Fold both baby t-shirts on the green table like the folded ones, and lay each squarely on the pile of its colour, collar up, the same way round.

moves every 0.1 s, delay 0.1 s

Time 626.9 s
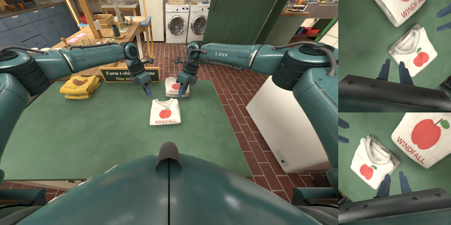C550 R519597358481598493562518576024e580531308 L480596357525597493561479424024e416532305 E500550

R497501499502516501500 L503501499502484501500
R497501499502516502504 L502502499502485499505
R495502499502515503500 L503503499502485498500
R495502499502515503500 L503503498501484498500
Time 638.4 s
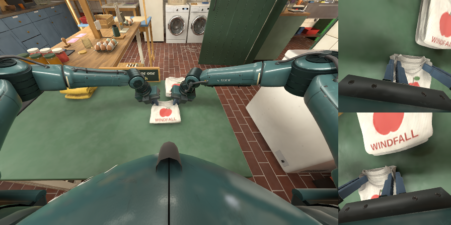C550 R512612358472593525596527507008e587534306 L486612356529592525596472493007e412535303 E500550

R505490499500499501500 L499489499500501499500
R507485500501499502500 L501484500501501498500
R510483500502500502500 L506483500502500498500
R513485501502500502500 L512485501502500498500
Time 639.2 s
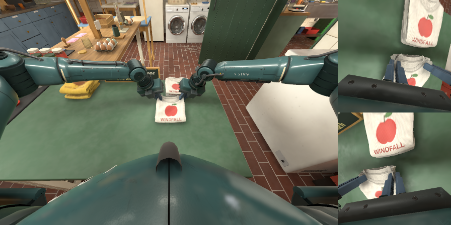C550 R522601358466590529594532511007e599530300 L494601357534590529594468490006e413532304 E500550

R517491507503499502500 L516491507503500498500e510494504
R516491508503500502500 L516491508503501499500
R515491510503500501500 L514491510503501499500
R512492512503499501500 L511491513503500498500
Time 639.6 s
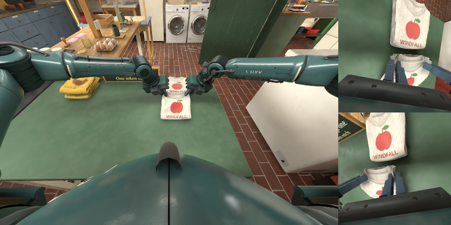C550 R528597362464587533593534513007e604530297 L501597360536588532593466487006e418530306 E500550

R508494512502499501500 L507494513503500499500
R505496511502500501500 L503496510502501499500
L501498505
L500500502501500500500
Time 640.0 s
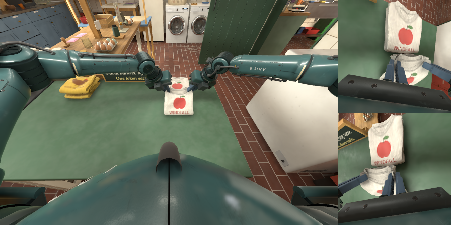C550 R531595366462586535593535514007e605530296 L503595364538586534592465486006e420531306 E500550

hold
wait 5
L499500500
hold
hold
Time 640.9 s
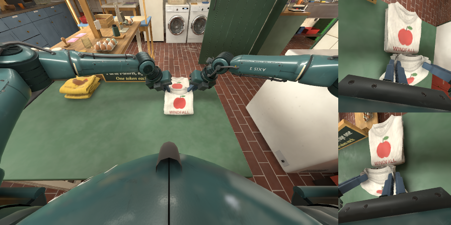C550 R531595366462586535593535514007e605530296 L503595364538586535593465486006e420531306 E500550

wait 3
R501499505 L500499505
R501498511501500501500 L501498510501500499500
R501498517502499501500 L501497516502501499500
R501498521503499501500e492500505 L500498521503501499500
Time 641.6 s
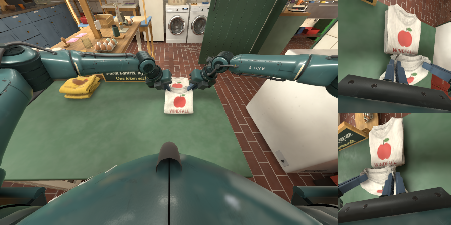C550 R531595369462585535592536515007e604531297 L503594367539585536592464485006e421532307 E500550

R500498523503499501500e490501506 L500498524503500499500
R501498524503499502500 L501499523503500498500e509506503
R501499524504500502500 L500500523503501498500e509506503
R501500524505500501500 L500502524504501499500e511505503
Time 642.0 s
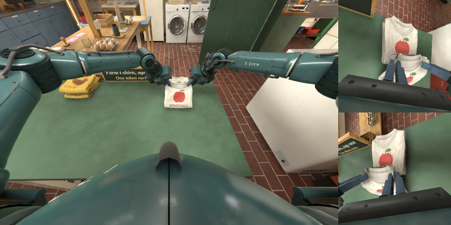C550 R531594379459583538591537518007e599533300 L504594377541583539591463483006e425535308 E500550

R501503523504499501500 L500502524504501499500
R501502524504499501500 L500502523504501499500
R501502524504500501500 L499503523504500499500
R500503523504500501500 L499503523504500499500
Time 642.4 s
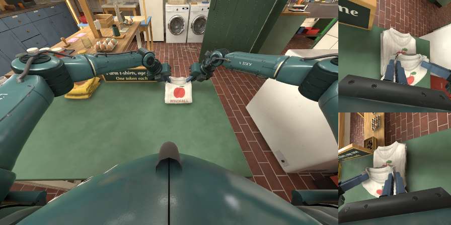C550 R531595389457580543590537521007e594537303 L504594387543580543590462480006e431538309 E500550

R501503524504499502500 L499503523504501499500
R501503524504499502500 L499504523503501499500
R501503524503499501500 L499505523503501499500
R500504523503499501500 L499504522503501498500
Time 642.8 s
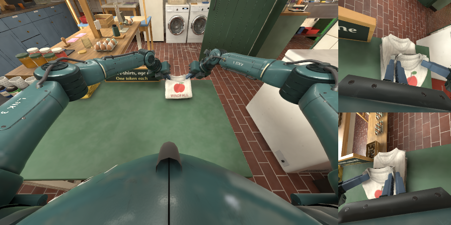C550 R531597398455576546589539524007e586542306 L504596397545577546589461477006e439544310 E500550

R500504518503500501500 L499504518
R501503513 L499504513502500499500
R501501507501500500500
hold
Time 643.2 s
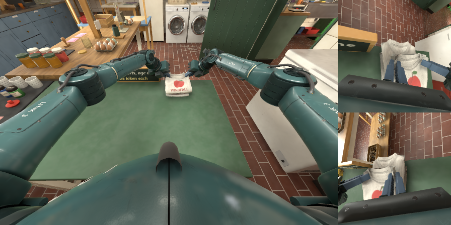C550 R531598405453574548588539525007e578545308 L504598404547574548588460475006e447547310 E500550

R501500501 L499500501
hold
hold
hold
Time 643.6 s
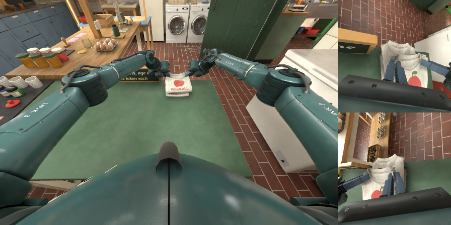C550 R531598405453574548588539526007e578545308 L504598404547574548588460475006e447547310 E500550

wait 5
R500500500 L499501500
R499501500 L498501500
R498502500 L497502500
R497503500 L497503500
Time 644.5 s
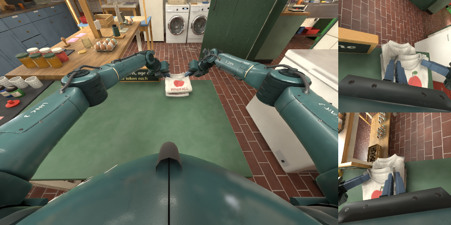C550 R531599405453574548588539526007e577546308 L504598404547574548588460475006e447547310 E500550

R497504500 L497504500
R497504500 L497504500
R498504500 L498503500
L498502500
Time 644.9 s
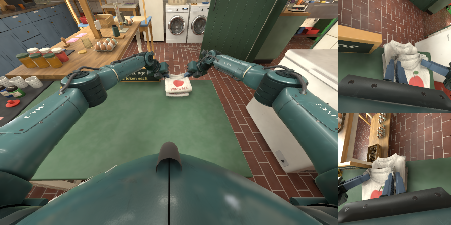C550 R529600405453574548588539526007e576546308 L503599404547574548588460475006e446548310 E500550

R500502500 L499502500
R500503500 L499503500
hold
R500502500 L499503500
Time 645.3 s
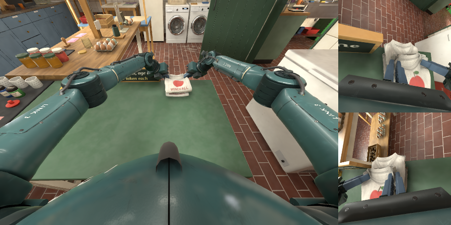C550 R529601405453574548588539526007e576547308 L503600404547574548588460475007e446548310 E500550

R500503500 L499504500
R500500500 L500500500500500500500
hold
L499500500500500501500
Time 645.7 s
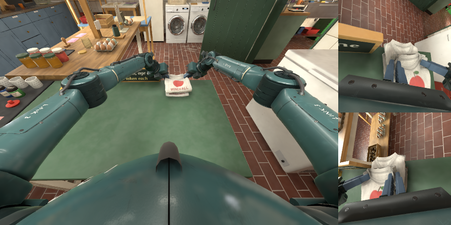C550 R529601405453574548588539526007e576547308 L503600404548573548588459475006e446548310 E500550

hold
hold
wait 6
R501502501 L499502500
hold
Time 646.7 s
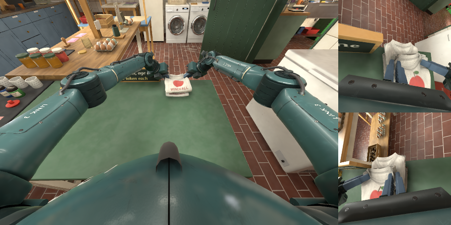C550 R529601406453574548588539526007e576547308 L503600404547574548588460475006e446548310 E500550

R500502500
R500501498 L500501499
R500501496 L500502497
R500501495 L499501495
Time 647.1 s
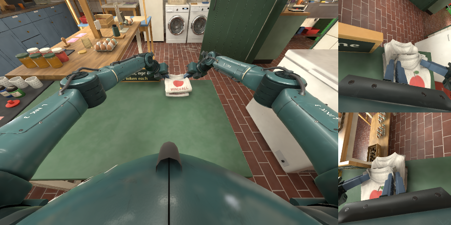C550 R529601405453574548588539526007e578547308 L503600403547574548588460475006e444548310 E500550

R500501495 L499501495
R501501495 L499501495
R501501495 L499501495
R500501497
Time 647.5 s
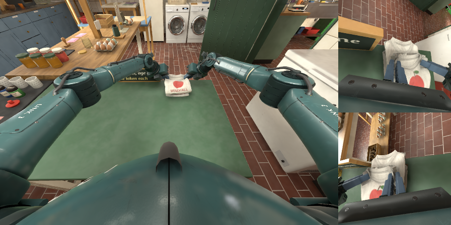C550 R529601403453574548588539526007e581546307 L502600401547574548588460475006e440548310 E500550

hold
hold
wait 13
R501499500501500500500 L500500500500500502500
R501497501502500500500 L500498501501500503500
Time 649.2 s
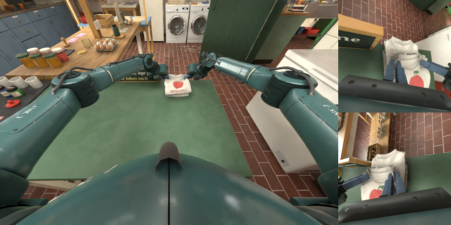C550 R529601402453574548588539526007e582546307 L502600401547574549588461475006e440548310 E500550

R501496503503500500500 L500496503503499504500
R500495506504500499500 L500496505504498504500
R500497507505500499500 L500497507504497505500
R500498509504500499500 L500499509504496505500
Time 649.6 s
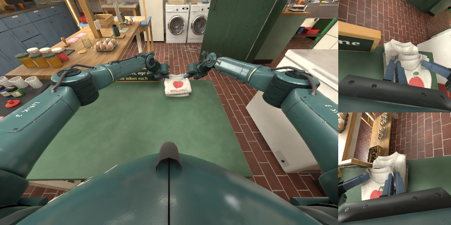C550 R529599404453571552588537528007e582546307 L503599403541574553591467476006e442546310 E500550

R501499509503501499500 L500499509504497504500
R501499509503501500500 L499500509503498504500
R501500507503501500500 L500500507502498503500
R500501505 L500500505501498502500
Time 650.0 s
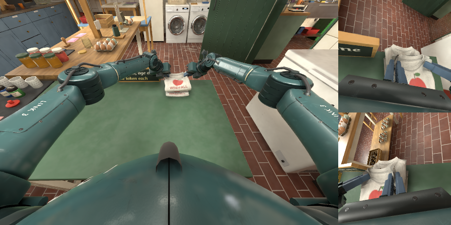C550 R529599408454569556589536529007e579547307 L503598407535574558594473478006e447545310 E500550

R500500503501500499500 L500500502501499501500
R500500501
hold
hold
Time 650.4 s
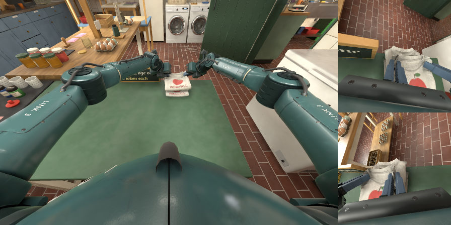C550 R529599408455569556589535529007e578547307 L503598407534573559594474478006e447545310 E500550

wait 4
R501500502 L499500502501499501500
R501500504501500500500 L499500505
R500501506502500500500 L500501507502498502500
R499501508503500500500 L500502508503498503500
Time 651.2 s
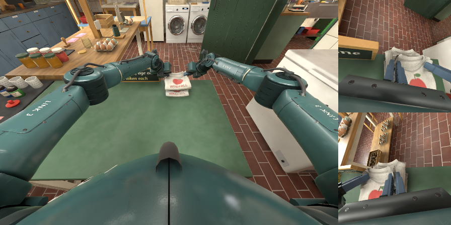C550 R530599410454568557589535529007e577548308 L503598409532573561595475479006e450545310 E500550

R500500509503500500500 L499501509504498503500
R501501509503500500500 L499502509504498503500
R501503507 L499502507503498502500
R501503505502500499500 L500502504502499501500
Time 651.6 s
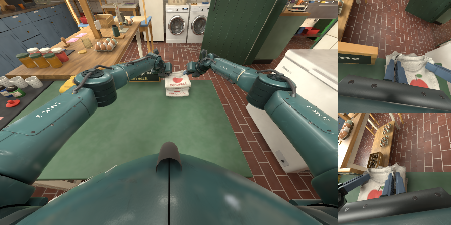C550 R529600413454566559589534531007e571550308 L503599412528570565596480481006e456547309 E500550

L499502502
hold
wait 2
R501501501
R503501501500500500515 L499501501500499501515
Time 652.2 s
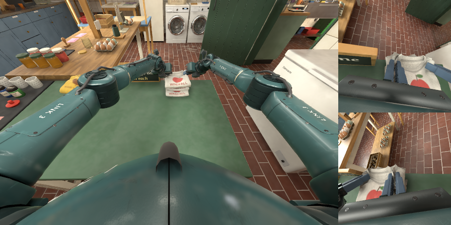C550 R530600414454566560589533531007e570550309 L503599413528570566596480480006e457547309 E500550

R504501500 L497500500
R505500499500500500514 L497499499501499502512
R503498498 L498497498502499502500
R503497498 L499495497502499502500
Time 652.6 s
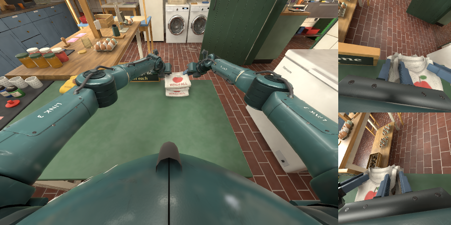C550 R531600413454566560589533531026e573550308 L502599412525570567597482482024e454546310 E500550

R503495498 L498493496
R504493496 L498492493
R506491493499500501500 L497490489498501498500
R507489490497499501500 L495488487496502497500e475486501
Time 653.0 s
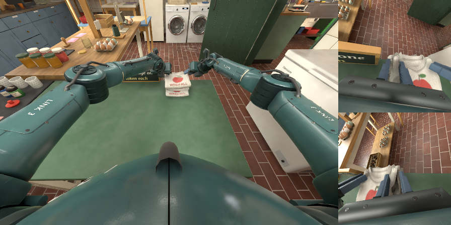C550 R533598412454566560589533531026e578548307 L501596410524569568597483482024e446542311 E500550

R508488488496499501500 L492490486494504495500e474488500
R510489486495499501496 L489492486492506493500
R512493484494499501500 L487494486491506492500
R513496484493499502500 L486497486492506493500
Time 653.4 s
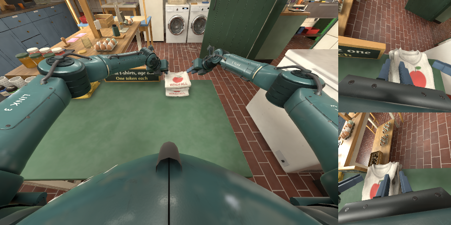C550 R537593407453569555588536530022e587544305 L497592404534573559594474478024e435539310 E500550

R513499486493498502500 L486499489493506492500
R511501489493498502493 L488501491494506492492
R507503492494499501500 L492503494495504494500
R504502495 L496502496497503496500
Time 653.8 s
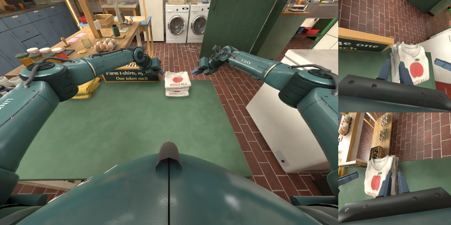C550 R542593401450572547587542528015e591544303 L491592400547574548588461474018e427542308 E500550

R502501498499500500500 L498502498498502497500
hold
L500500500500500500500
hold
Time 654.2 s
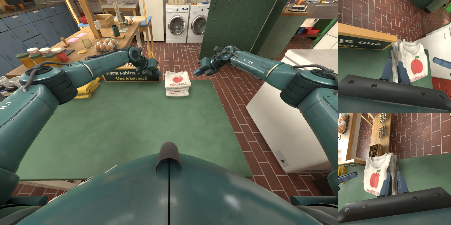C550 R543593401450573546587542527015e592544303 L490592399550574546587458473016e427544308 E500550

hold
hold
R500503499499499501497 L500504500499500499496
R500507499499499502492 L501508499499501498492
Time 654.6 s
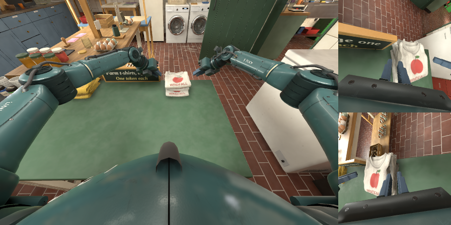C550 R543593401450573546586542527015e591544303 L490592399550574546587458473016e427544308 E500550

R499512498499498503500 L502513498499502497500
R499515498498498504495 L503516498498502496494
R499517498498498504500 L503518498498502496500
R499517498499498503500 L504518498498502497500
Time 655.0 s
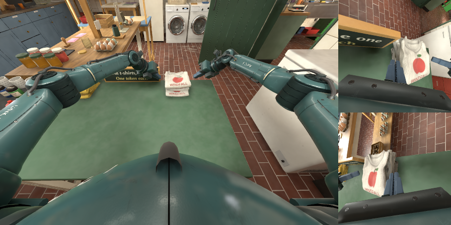C550 R543599400445572543583547528000e589548304 L491598398555572542584453472000e429549308 E500550

R498517498 L504518498
R498516499 L506516498500501499500
R498514499 L504514499
R498510499 L504510500
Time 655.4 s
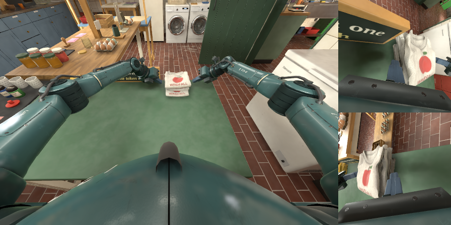C550 R542606399443571541582549529000e588552303 L493605397557571541582451471000e431554307 E500550

hold
R500501500
hold
hold
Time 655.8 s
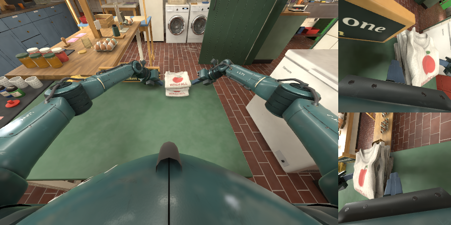C550 R541608398443571541582549529000e587553303 L494607397557571541582451471000e432554307 E500550

R500500500 L500500500
R498500500 L502500500
R495500500 L505500500
R494500500 L506500500
R494500500 L505500500
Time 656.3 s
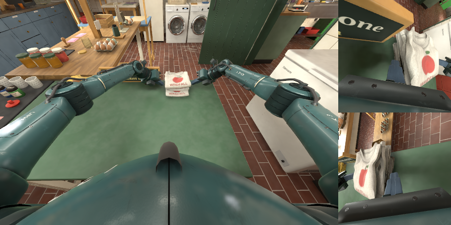C550 R540608399443571542582549529000e587553304 L495607397557571541582451471000e433554307 E500550

R496500500 L504500500
R497500500 L503500500
hold
R499500500 L501500500
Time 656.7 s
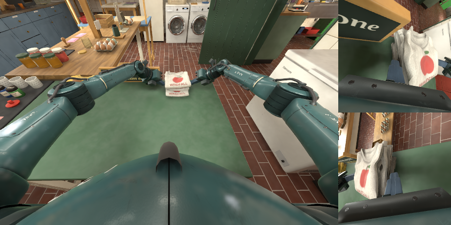C550 R538608399443571542582549529000e586553304 L497607397557571541582451471000e434554308 E500550

R499500500 L501500500
L501500500
R499500500 L501500500
L501500500
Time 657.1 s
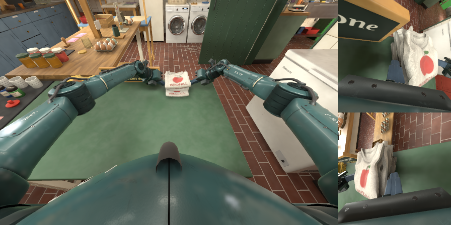C550 R538608399443571542582549529000e586553304 L497607397557571541582451471000e435554308 E500550

R499500500 L501500500
R499500500 L501500500
R498501500 L502500500
hold
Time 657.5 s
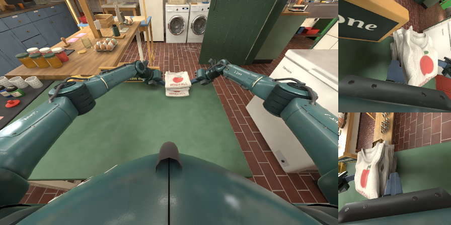C550 R537608399443571542582549529000e586553304 L498607397557571541582451471000e435554308 E500550

L501500500
R499500500 L501500500
L502500500
hold
R498500500 L502500500
L503500500
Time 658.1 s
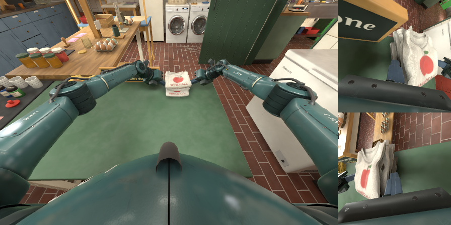C550 R537608399443571542582549529000e586553304 L498607397557571541582451471000e435554308 E500550

R497500500
R500500500 L500500500
hold
hold
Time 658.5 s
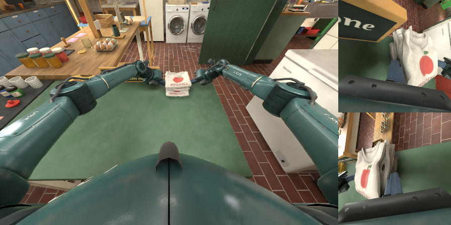C550 R537608399443571542582549529000e586553304 L498607397557571541582451471000e436554308 E500550

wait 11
R499500500 L501501499
hold
R498499499
L501500499
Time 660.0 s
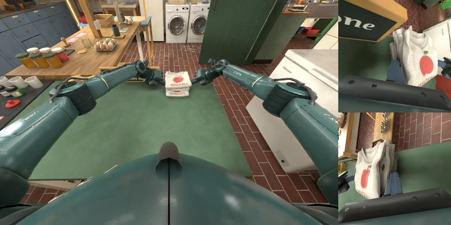C550 R537608398443571542582549529000e586553304 L498607397557571541582451471000e435554308 E500550

R498498498 L501499498
R499498497 L501498497
R499499496 L501498496
R499500496 L501499496
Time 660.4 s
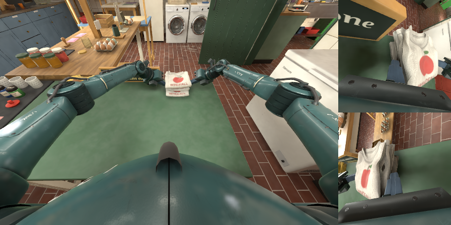C550 R537607397443571542582549529000e588553303 L498607396557571541582451471000e433554308 E500550

R500500496499500501500 L501500496
R500500496 L500500497
R499500496 L500500497
L500500498
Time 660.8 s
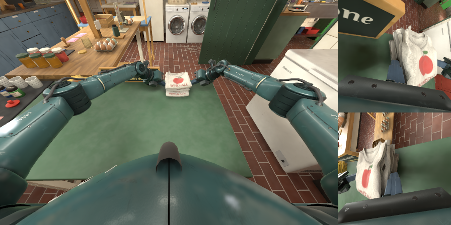C550 R537607396443571541582550529000e590553303 L498607395557571541582451471000e431554307 E500550

R500500499
hold
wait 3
R500500498 L500500498
R500500497 L500500496
